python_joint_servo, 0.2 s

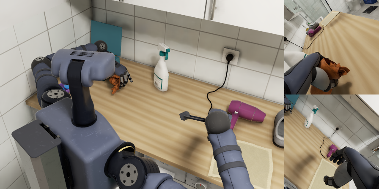R joints 136 86 -105 136 -88 64 -150, 415 -249 234, 21 10 -97, 87 43 23, 50, tips 15 14 124, 21 79 125, 4 79 125, -12 80 121, -28 81 110. L joints 81 74 -80 86 121 -73 -65, 510 385 65, 2 -2 -100, -31 95 -2, 22, tips 15 -23 124, 21 -60 126, 4 -60 125, -13 -56 122, -28 -102 103. Torso joints 657. Base. Camera -316 -625 980, 56 57 -60, 71 -70 1
right.servo_j([2.373, 1.496, -1.830, 2.374, -1.542, 1.112, -2.621])
right.gripper.move(0.050)
right.move_thumb(0.015, 0.014, 0.124)
right.move_index(0.021, 0.079, 0.125)
right.move_middle(0.004, 0.079, 0.125)
right.move_ring(-0.012, 0.080, 0.121)
right.move_little(-0.028, 0.081, 0.110)
left.servo_j([1.421, 1.285, -1.398, 1.499, 2.115, -1.270, -1.131])
left.gripper.move(0.022)
left.move_thumb(0.015, -0.023, 0.124)
left.move_index(0.021, -0.060, 0.126)
left.move_middle(0.004, -0.060, 0.125)
left.move_ring(-0.013, -0.056, 0.122)
left.move_little(-0.028, -0.102, 0.103)
torso.move(0.657)
base.move(0.000, 0.000, 0.000)

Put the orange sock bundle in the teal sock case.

right.move_thumb(0.015, 0.015, 0.124)
left.servo_j([1.494, 1.337, -1.341, 1.512, 2.076, -1.294, -0.957])
left.gripper.move(0.020)
left.move_thumb(0.016, -0.025, 0.124)
left.move_index(0.021, -0.059, 0.126)
left.move_middle(0.004, -0.060, 0.124)
left.move_ring(-0.012, -0.056, 0.121)
left.move_little(-0.028, -0.103, 0.103)
